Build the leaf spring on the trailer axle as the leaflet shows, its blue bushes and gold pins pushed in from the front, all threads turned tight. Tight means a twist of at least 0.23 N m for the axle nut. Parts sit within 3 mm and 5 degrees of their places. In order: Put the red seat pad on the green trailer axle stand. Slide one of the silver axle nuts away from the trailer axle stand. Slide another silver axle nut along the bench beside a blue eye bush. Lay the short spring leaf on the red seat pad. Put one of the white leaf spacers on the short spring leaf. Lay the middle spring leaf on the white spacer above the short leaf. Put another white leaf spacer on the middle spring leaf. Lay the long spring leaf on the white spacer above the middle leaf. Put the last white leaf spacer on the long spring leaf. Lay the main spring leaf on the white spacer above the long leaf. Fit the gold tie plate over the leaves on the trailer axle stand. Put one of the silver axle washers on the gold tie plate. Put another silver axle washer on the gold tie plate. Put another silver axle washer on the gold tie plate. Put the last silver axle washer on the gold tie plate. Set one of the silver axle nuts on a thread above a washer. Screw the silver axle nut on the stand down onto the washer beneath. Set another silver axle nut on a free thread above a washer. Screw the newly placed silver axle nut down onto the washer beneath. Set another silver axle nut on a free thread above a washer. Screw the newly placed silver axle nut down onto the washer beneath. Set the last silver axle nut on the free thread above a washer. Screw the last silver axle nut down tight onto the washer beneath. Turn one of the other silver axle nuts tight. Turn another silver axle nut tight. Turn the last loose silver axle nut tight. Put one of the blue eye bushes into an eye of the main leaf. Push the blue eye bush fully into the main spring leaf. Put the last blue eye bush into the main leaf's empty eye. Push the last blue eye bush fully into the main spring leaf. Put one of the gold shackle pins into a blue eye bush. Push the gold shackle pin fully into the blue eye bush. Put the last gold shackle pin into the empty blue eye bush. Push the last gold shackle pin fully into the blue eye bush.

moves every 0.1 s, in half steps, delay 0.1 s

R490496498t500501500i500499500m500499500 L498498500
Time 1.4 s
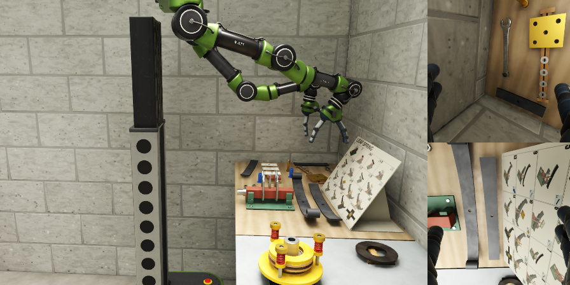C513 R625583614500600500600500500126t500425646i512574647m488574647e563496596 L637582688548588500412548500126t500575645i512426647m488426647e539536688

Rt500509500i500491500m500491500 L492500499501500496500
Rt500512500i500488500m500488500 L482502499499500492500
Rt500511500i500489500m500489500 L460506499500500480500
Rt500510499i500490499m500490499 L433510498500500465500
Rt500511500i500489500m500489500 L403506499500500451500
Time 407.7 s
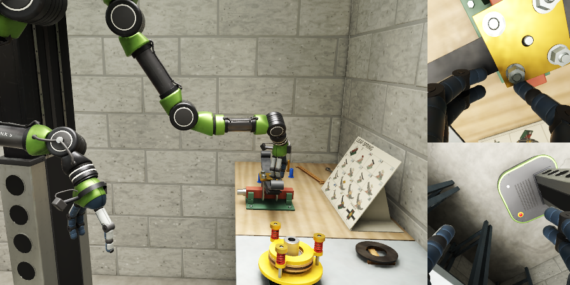C513 R428606438499600501417499555103t500439645i512559647m488559647e330529448 L567614583500600500554500584031t500526646i512478647m488478647e472548560

L478502493
L474500503t500496499
L475500511t500496499
L475500521
L480502529t500501500
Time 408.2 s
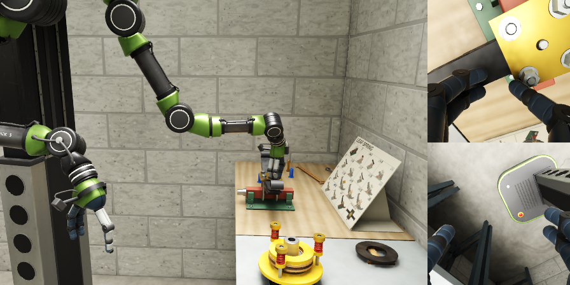C513 R427606438499600501417499555103t500439645i512559647m488559647e329529448 L564614580501600500555500584024t500519645i512478647m488478647e468550559

L486502533t500504501
L492502533t500508502
L500502530t500511503
L507502526t500513504
L517502519t500514504
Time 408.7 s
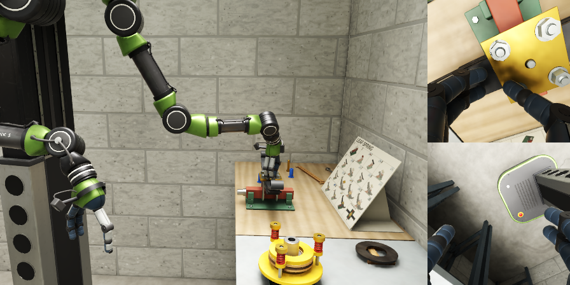C513 R427606438499600501417499555103t500439645i512559647m488559647e330529448 L561614585500600500554500584019t500514643i512478647m488478647e466551560

L523502509t500513503
L522502499t500510502
L519500489t500505501
L515500481t500501500i500501500m500502500
L515502477t500490497i500506498m500506498
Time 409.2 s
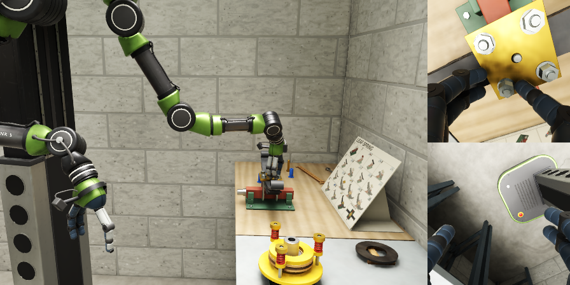C513 R428606438499600501417499555103t500439645i512559647m488559647e330529448 L565614587500600500554500584033t500528646i512478647m488478647e470549561

L515502489t500482495i500511497m500511497
L516500501t500480493i500512496m500511496
L508500508
L502498506t500504502i500491502m500491502
Lt500510504
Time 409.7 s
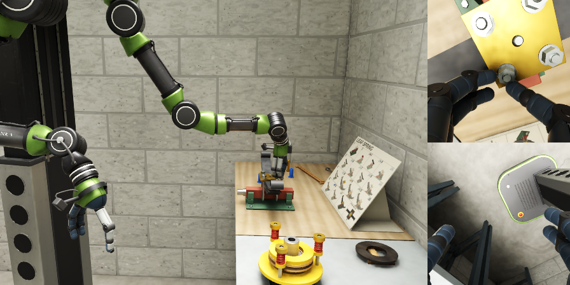C513 R428606438499600501417499555103t500439645i512559647m488559647e330529448 L569615586500600500554500584008t500515642i512490643m488489643e474547561

Lt500511505i500489503m500490503
Li500495501
hold
L500494500
L500482500t500502500
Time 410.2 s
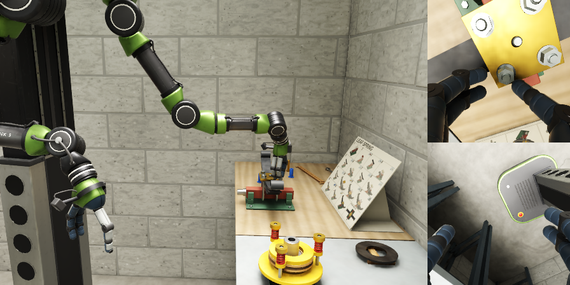C513 R427606438499600501417499555103t500439645i512559647m488559647e330529448 L569614586500600500554500584028t500524646i512478646m488479646e474547561

L498464502500492500500
L496446502500476500500t500499499
L494448504500454500500t500497499
L492464506498430500500
L493484510496412500500
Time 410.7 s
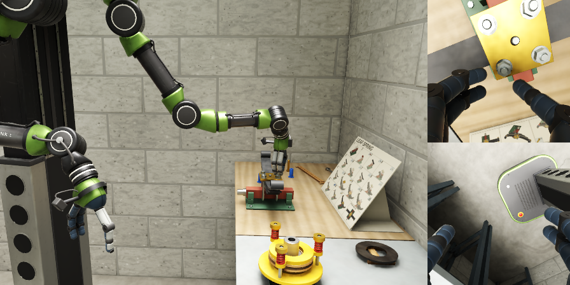C513 R428606438499600501417499555103t500439645i512559647m488559647e330529448 L569607586500600500544500590029t500524646i512478646m488479646e475547561

L493496512496402500500
L493502514498400500500
L493504512498402502500
L493502510498416502500
L494500506498436500500
